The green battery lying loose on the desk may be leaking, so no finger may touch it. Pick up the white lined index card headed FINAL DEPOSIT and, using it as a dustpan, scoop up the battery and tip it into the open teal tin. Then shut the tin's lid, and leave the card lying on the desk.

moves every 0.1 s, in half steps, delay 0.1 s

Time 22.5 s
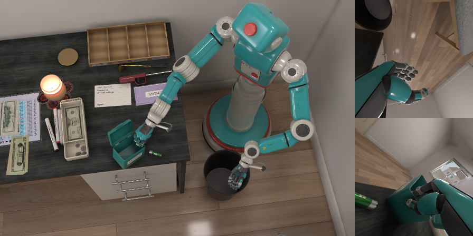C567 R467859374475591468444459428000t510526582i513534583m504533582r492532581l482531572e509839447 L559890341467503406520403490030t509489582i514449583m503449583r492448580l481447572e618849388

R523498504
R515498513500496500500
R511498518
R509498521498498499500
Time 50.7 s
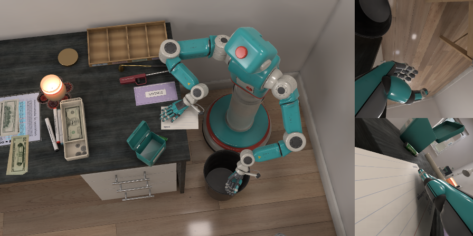C567 R498882413480597486411476461021t537568549i518597562m503602566r489596563l473582555e492843469 L559917341467503406520402490030t509489582i514449583m503449583r492448580l481447572e619880388

R497478500m501493508 L498496512498508499500
R489454501501498498500m501492508r500498503 L495494525495516496500
R470438511502492501500m500497503r499500500 L492490538494524495500
R449432520499484504500m500504496r500501499 L489488543491530495500
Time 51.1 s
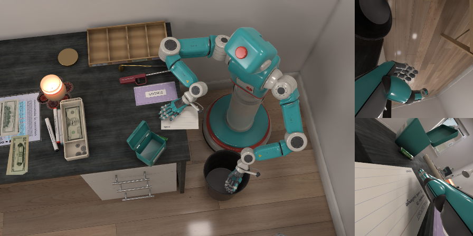C567 R496876413481597487411477460017t537568549i518597562m503595574r489595566l473582555e492841470 L557917344459502409517402490030t509489582i514449583m503449583r492448580l481447572e620879388

R433432527498478506500 L488488548491534495500
R423434532499474507500m500504496 L487488549492536494500
R421436535498472509500m500502497 L487488549491536492500
R421438535498472509500m500502497 L487488549490536494500
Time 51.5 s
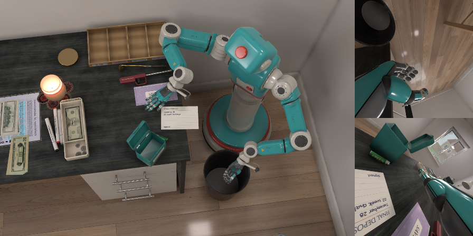C567 R481862419479596482420473446020t537568549i518597562m503600569r489595564l473582555e493839486 L554914355438499422510401493030t509489582i514449583m503449583r492448580l481447572e624877388

R426442532498476509500m500501499 L487488549490534494500
R437448528498478509500 L487488549491534492500
R452458522498482506500 L486486548492536494500
R466470516499488504500 L486486548492536494500
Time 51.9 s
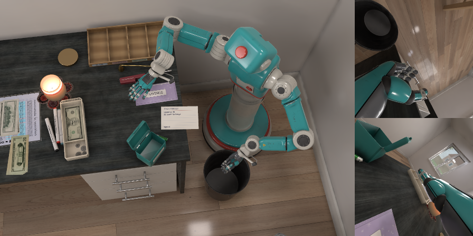C567 R466850425478595477433468433021t537568549i518597562m503602567r489596564l473582555e495841495 L551912366420498441504400498030t509489582i514449583m503449583r492448580l481447572e627875388

R482484509500494503500 L488488548491536492500
L486488548490536494500
L486488548491536495500
L486486548492536494500
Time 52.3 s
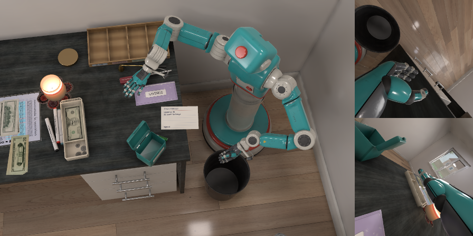C567 R462847427478594475436467431021t537568549i518597562m503601568r489596564l473582555e495841496 L547909377407499464499400505030t509489582i514449583m503449583r492448580l481447572e627873387

L487486547491534492500
L486488548490534494500
L486488548491536495500
L485486545492534494500
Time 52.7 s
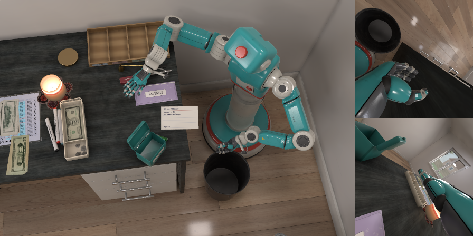C567 R462847427478594476436467431021t537568549i518597562m503601568r489596564l473582555e495841496 L543907388401503490496401512030t509489582i514449583m503449583r492448580l481447572e625871385

L488488539492528494500
L490492531494522495500
L496496517497514497500
hold
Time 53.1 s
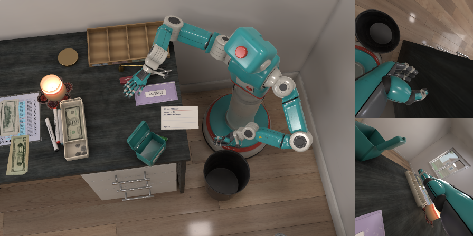C567 R462847427478594476436467431021t537568549i518597562m503601568r489596564l473582555e495841496 L541905395401507509495402518030t509489582i514449583m503449583r492448580l481447572e622869383

hold
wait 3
R500500497 L503498503
hold
R500498500
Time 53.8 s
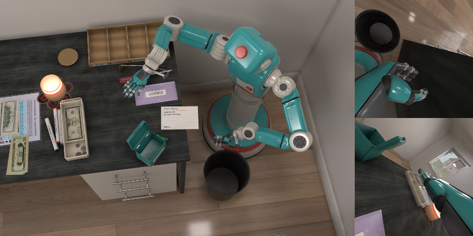C567 R462847426478594476436467431021t537568549i518597562m503601568r489596564l473582555e495841496 L541905396401507510495402518030t509489582i514449583m503449583r492448580l481447572e622868383

hold
hold
hold
R503494500 L502494501
R504482501e498486493 L502482501499500502500e497480500
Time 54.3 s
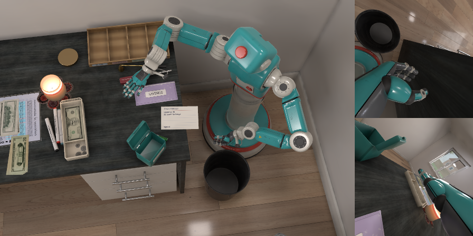C567 R462847426478594476436467431021t537568549i518597562m503601568r489596564l473582555e495841495 L541905396401507510495402518030t509489582i514449583m503449583r492448580l481447572e622868383

R503466503e498476493 L503466500e497462500
R503454503e498472490 L502454501e497452500
R503446503e497470485 L502446501e497448500
R503446500e499466486 L502448501e497448500
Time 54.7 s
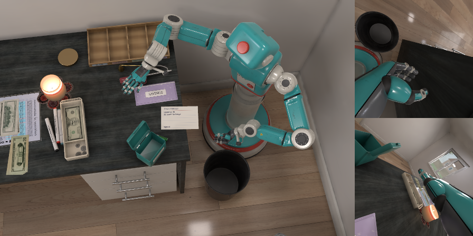C567 R462839426477594475436467431021t537568549i518597562m503601568r489596564l473582555e495836495 L541897396401507510495402518030t509489582i514449583m503449583r492448580l481447572e622861383

R503456500e499468489 L502458501e496454502
R502460501e499468492 L502460501e496456502
R502460501e499468492 L502460501e497456503
R503458500e501468490 L503458500e496454502
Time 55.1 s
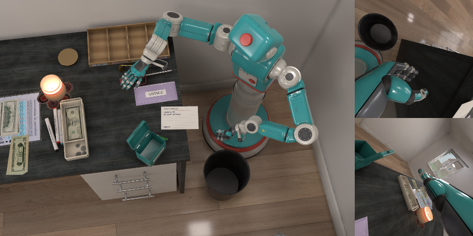C567 R462829426478594476436467431021t537568549i518597562m503601568r489596564l473582555e495829493 L541887396401507510495402518030t509489582i514449583m503449583r492448580l481447572e622851383

R503462500e501470490 L503462500e496456502
R503460500e499472489 L502460501e496456502
R502460501e500472487 L502462501e494454500
R502470501e501478490 L502470501e493458502
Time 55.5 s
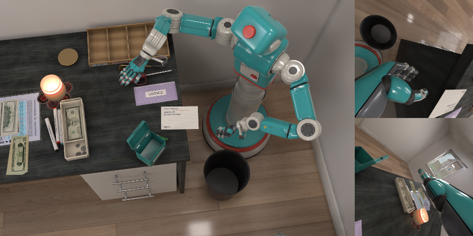C567 R462821426478594476436467431021t537568549i518597562m503601568r489596564l473582555e495822491 L541878396401507510495402518030t509489582i514449583m503449583r492448580l481447572e622841384

R503484500e501490490 L502484501e493472502
R503496500e499500492
Re500504494
hold
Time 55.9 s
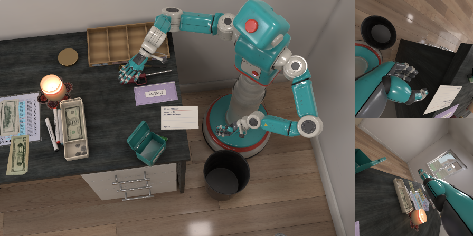C567 R462818426478594476436467431021t537568549i518597562m503601568r489596564l473582555e495819491 L541876396401507510495402518030t509489582i514449583m503449583r492448580l481447572e621835384

hold
L500498503500502500500
L490498512500508500500
L478498523500514500500
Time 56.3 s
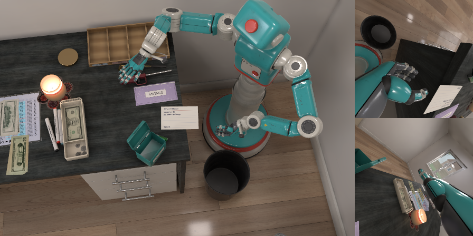C567 R462818426478594476436467431021t537568549i518597562m503601568r489596564l473582555e495819491 L540876396401507511495402518030t509489582i514449583m503449583r492448580l481447572e621835384

L463498534500522500500
L455496541502528501500
L455496541500530500500
L457498535500526500500
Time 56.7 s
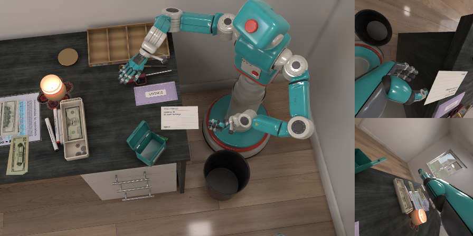C567 R462818426478594476436467431021t537568549i518597562m503601568r489596564l473582555e495819491 L532875404404507528499402518030t509489582i514449583m503449583r492448580l481447572e612834383

L462498526500518500500
L465498517500510500500
L467498508500504500500
L468498504500502500500
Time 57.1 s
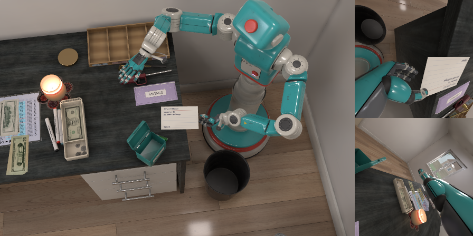C567 R462818426478594476436467431021t537568549i518597562m503601568r489596564l473582555e495819491 L523875409408507539500402518030t509489582i514449583m503449583r492448580l481447572e600831383

L470498501
L473498501
L484498500
hold
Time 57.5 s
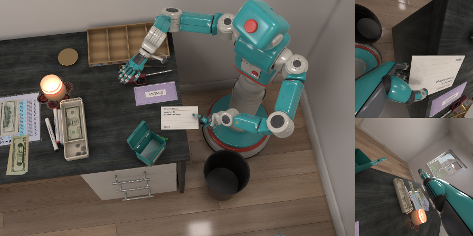C567 R462818426478594476436467431021t537568549i518597562m503601568r489596564l473582555e495819491 L516875409409507540501402519030t509489582i514449583m503449583r492448580l481447572e593830384

hold
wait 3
L505500504
hold
L504498501
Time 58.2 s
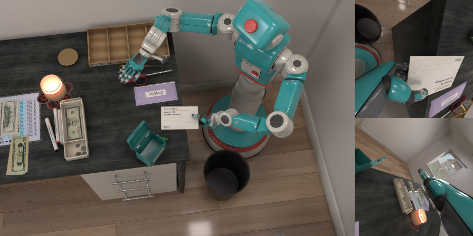C567 R462818426478594476436467431021t537568549i518597562m503601568r489596564l473582555e495819491 L516875409409507540501402519030t509489582i514449583m503449583r492448580l481447572e592830384

hold
hold
Lt500495500i500505500m500505500r500505500l500504500
hold
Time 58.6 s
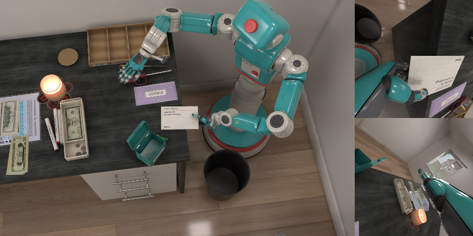C567 R462818426478594476436467431021t537568549i518597562m503601568r489596564l473582555e495819491 L516875409409507540500402519030t509489582i514449583m503449583r492448580l481447572e592830384

Li500506500m500505500r500505500
Lt500496500i500506500m500505500r500505500l501504500
Lt500496500i500506500m500505500r500505500l501504500
Lt500496500i500506500m500505500r500505500l500505500
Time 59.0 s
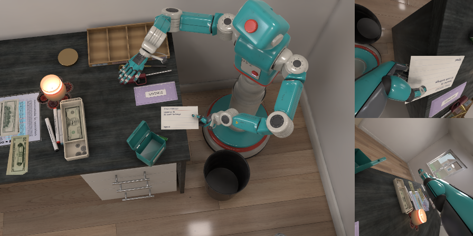C567 R462818426478594476436467431021t537568549i518597562m503601568r489596564l473582555e495819491 L516875409409507540500402518017t510483582i514457583m503456583r492455580l482452572e592830384

Lt500496500i500506500m500505500r500505500l500505500
Lt500496500i500506500m500505500r500505500l500506500
Lt500495500i500506500m500506500r500505500l500506500
Lt500495500i500505499m500506500r500505500l500506500
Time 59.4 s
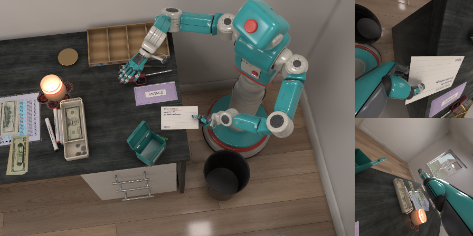C567 R462818426478594476436467431021t537568549i518597562m503601568r489596564l473582555e495819491 L516875409409507540500402519006t510479582i514464583m503462583r492461580l482459572e592830384

Lt500495500i500504499m500505500r500505500l500506500
Lt500495500r500504500
Lt501493498i500504499m500502499r500507500l501506500
Lt503480489i499512494m500506496
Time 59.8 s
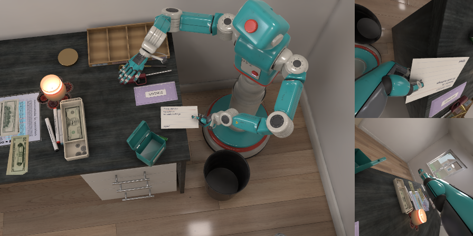C567 R462818426478594476436467431021t537568549i518597562m503601568r489596564l473582555e495819491 L516875409409507540500402518000t510475583i514466583m503467583r492466581l482465573e592830384

Lt505470479i498519489m501509494l501504499
Lt506468475i498521486m501510493r502506496
Lt505469477i498523486r502506496
Lm501510494
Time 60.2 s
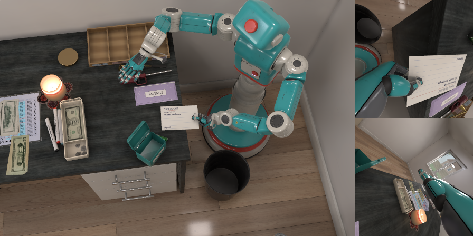C567 R462818426478594476436467431021t537568549i518597562m503601568r489596564l473582555e495819491 L516875409409507540501402519000t511472581i513467583m503468582r491471581l483470572e592830384

Lm501509495
Lt503469477
hold
hold
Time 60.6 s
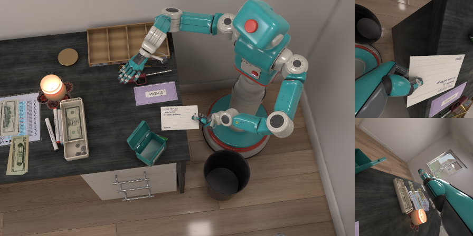C567 R462818426478594476436467431021t537568549i518597562m503601568r489596564l473582555e495819491 L516875409409507540501402519000t511472581i514467583m502469582r491471580l483470572e592830384

L503484503
L503470503
L503460503
L504458501
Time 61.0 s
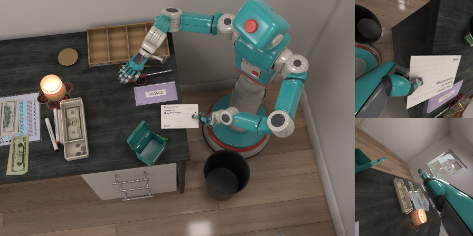C567 R462818426478594476436467431021t537568549i518597562m503601568r489596564l473582555e495819491 L516871409409507540500402519000t511472581i514467583m502470582r491472580l483470572e592827384

L503462500
L502472501t502469477i497523485m501507496r502503498
L503484503
hold
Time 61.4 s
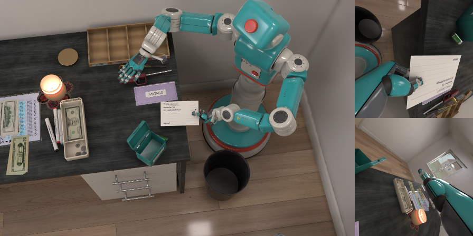C567 R462818426478594476436467431021t537568549i518597562m503601568r489596564l473582555e495819491 L516864409409507540500402519000t511472581i514467583m503469582r492472580l483470572e593821383

Lr500502498
hold
hold
L500498506501494498500e496514502
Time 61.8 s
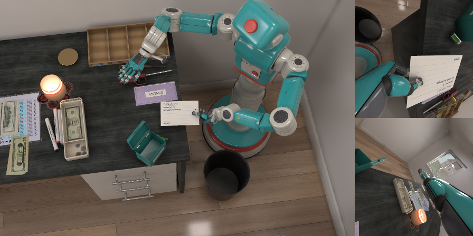C567 R462818426478594476436467431021t537568549i518597562m503601568r489596564l473582555e495819491 L516864409409507540500402519000t511472581i514467583m504469582r492471579l483470572e593820383

L498498509501486496500
L497496510500478494500
L494494513499472492500
L491494514501468490500
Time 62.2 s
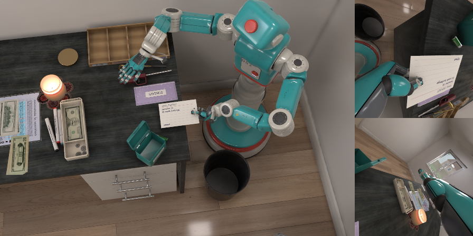C567 R462818426478594476436467431021t537568549i518597562m503601568r489596564l473582555e495819491 L515864410405510528495402518000t511472581i514467583m504469582r492471579l483470572e592824383

L490494515499468492500
L491492516499466492500
L493492515499466492500
L491494514501466490500
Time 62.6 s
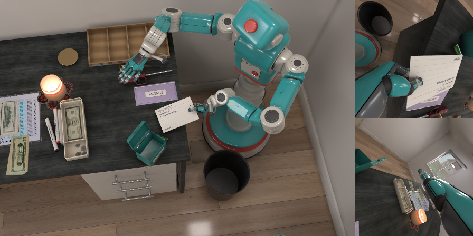C567 R462818426478594476436467431021t537568549i518597562m503601568r489596564l473582555e495819491 L512862413402517504484403515000t511472581i514467583m504469582r492471579l483470572e585825386

L490494515501466490500t501469477r500502499
L490494515501466490500
L488494514501466490500
L488494514499468492500
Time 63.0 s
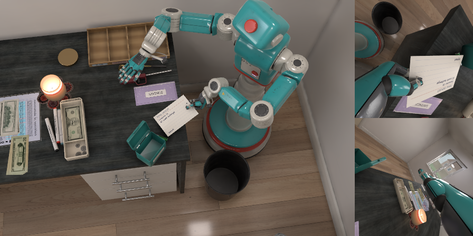C567 R462818426478594476436467431021t537568549i518597562m503601568r489596564l473582555e495819491 L510862415405524479473404510000t511472581i514467583m504469582r491471580l483470572e576825392

L490492515499468492500e466512534
L492494512501472493500e473524532
L494498510501476493500e477524530
L498510506500484497500e486528522
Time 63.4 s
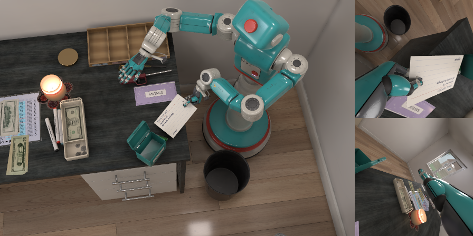C567 R462818426478594476436467431021t537568549i518597562m503601568r489596564l473582555e495819490 L507861417414530459466406503000t511472581i514467583m504469582r491471580l483470572e568827399

L500520503e496532515
L503516503500498500500e501522508
hold
hold
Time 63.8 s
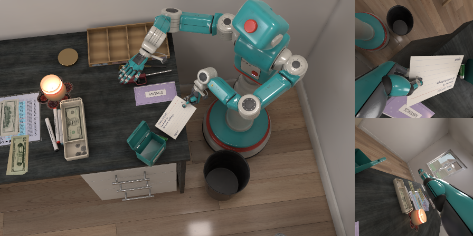C567 R462818426478594476436467431021t537568549i518597562m503601568r489596564l473582555e495819490 L507864418417531454465406501000t511472581i514467583m504469582r491471580l483470572e567833402

hold
L503506500503500500500
L501512498506500500500
L500516500507500501500
L500514500507500501500
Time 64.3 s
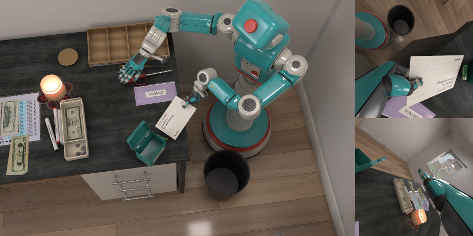C567 R462818426478594476436467431021t537568549i518597562m503601568r489596564l473582555e495819490 L507865418417532454464407499000t511472581i514467583m504469582r491471580l483470572e567834402

L500512497
L498508493504500501500
L498502490i497523484r502504499
L496500489
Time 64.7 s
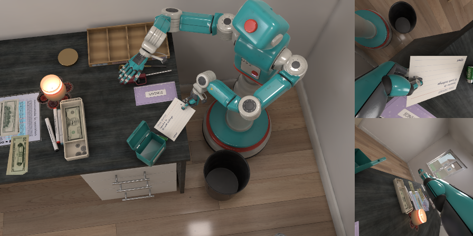C567 R462818426478594476436467431021t537568549i518597562m503601568r489596564l473582555e495819490 L506868417417534456465406495000t510472581i514467583m504469582r491471580l483470572e568835402

L495498490
L496498492
L496498489
L496498489
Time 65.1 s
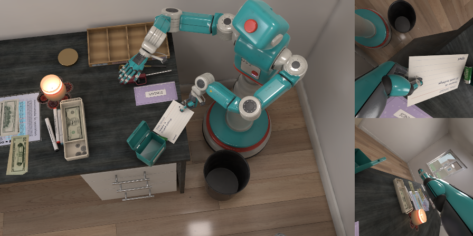C567 R462818426478594476436467431021t537568549i518597562m503601568r489596564l473582555e495819490 L504869415417534456465406495000t510472581i514467583m504469583r493471581l483470572e568835402

L495498490
L496498492
L496498492
L496500489
